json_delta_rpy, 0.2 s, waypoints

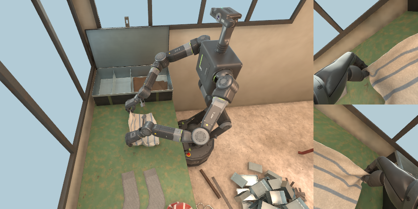R 600 55 891, 9 7 -99, 100 -1 9, 0, tips 14 44 123, 22 50 126, 4 50 127, -13 47 122, -28 49 109. L 601 298 888, 8 -8 -99, -100 1 -9, 0, tips 13 -44 124, 21 -50 126, 2 -49 125, -13 -47 121, -27 -49 109. Base. Camera 495 860 1933, -8 -63 -77, -99 12 0

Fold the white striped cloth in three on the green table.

{"right": {"position": {"x": -2.9, "y": 0.0, "z": 2.0}, "rotation": {"roll": 0.0, "pitch": -0.2, "yaw": 0.0}, "thumb": {"thumb_x": 6.9, "thumb_y": 34.6, "thumb_z": -20.9}, "index": {"index_x": -3.9, "index_y": -22.4, "index_z": -11.6}, "middle": {"middle_x": 1.8, "middle_y": -15.0, "middle_z": -8.4}, "ring": {"ring_x": 0.0, "ring_y": 0.7, "ring_z": 0.0}, "little": {"little_x": 0.1, "little_y": 0.0, "little_z": 0.0}}, "left": {"position": {"x": -2.9, "y": 0.0, "z": 2.0}, "rotation": {"roll": 0.0, "pitch": -0.2, "yaw": 0.0}, "thumb": {"thumb_x": 6.6, "thumb_y": -37.8, "thumb_z": -22.5}, "index": {"index_x": -3.0, "index_y": 23.9, "index_z": -12.1}, "middle": {"middle_x": 3.0, "middle_y": 10.4, "middle_z": -6.0}, "ring": {"ring_x": 0.0, "ring_y": -0.4, "ring_z": 0.0}, "little": {"little_x": 0.0, "little_y": -0.3, "little_z": 0.0}}, "base": {"forward": 20.7, "left": 0.0, "turn_left": 0.0}}
